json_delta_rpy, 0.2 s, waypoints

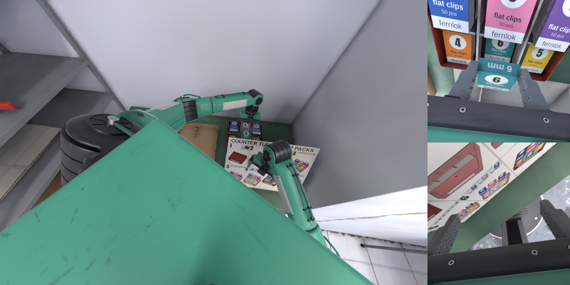R 424 23 1010, 0 0 -100, 0 -100 0, 110. L 641 227 946, -23 -15 -96, 53 -85 0, 56. Base. Camera 109 45 1658, 40 33 -85, 64 -77 0

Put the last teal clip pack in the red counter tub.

{"right": {"position": {"x": -0.2, "y": 0.4, "z": 0.1}}, "left": {"position": {"x": -0.3, "y": 1.0, "z": 0.6}, "rotation": {"roll": -0.1, "pitch": 0.0, "yaw": 0.1}, "grip": 0.42}, "base": {"forward": 0.0, "left": 0.1, "turn_left": 0.0}}
